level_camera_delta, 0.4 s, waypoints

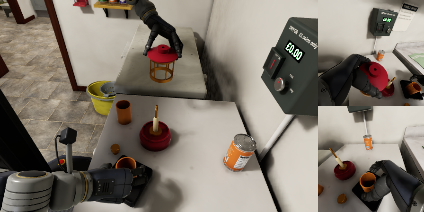R -70 470 269, 8 74 67, 99 1 -14, 77, tips 15 1 125, 24 93 125, 6 92 126, -10 40 66, -21 39 60. L 26 288 600, -7 71 -70, -100 -1 9, 96, tips 14 10 124, 20 -106 124, 4 -95 126, -12 -93 122, -27 -93 108. Base. Camera 556, 3 66 75, 100 -5 0

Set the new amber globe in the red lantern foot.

R488458554502488500501t500500500i500500500m500500500r500500500l500500500 L500498500500500500485t502477504i498514503m501508499r500500500l500499499 B500500500
